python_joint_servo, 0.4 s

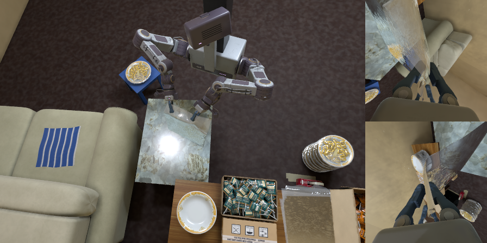R joints 147 40 56 127 42 10 65, 434 -105 813, 72 35 -60, -56 -20 -80, 1. L joints 128 28 81 120 61 16 73, 433 29 810, 72 -35 -60, 57 -20 80, 2. Torso joints 164. Base. Camera 822 289 1987, -28 -24 -93, -40 91 -12
right.servo_j([2.563, 0.701, 0.981, 2.218, 0.732, 0.167, 1.143])
right.gripper.move(0.001)
left.servo_j([2.238, 0.485, 1.406, 2.087, 1.057, 0.282, 1.277])
left.gripper.move(0.002)
torso.move(0.164)
base.move(0.000, 0.000, 0.000)

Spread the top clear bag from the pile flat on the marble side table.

right.servo_j([2.562, 0.695, 0.982, 2.217, 0.732, 0.169, 1.148])
right.gripper.move(0.000)
left.servo_j([2.238, 0.490, 1.406, 2.090, 1.057, 0.282, 1.274])
left.gripper.move(0.000)
base.move(-0.012, -0.059, -0.033)
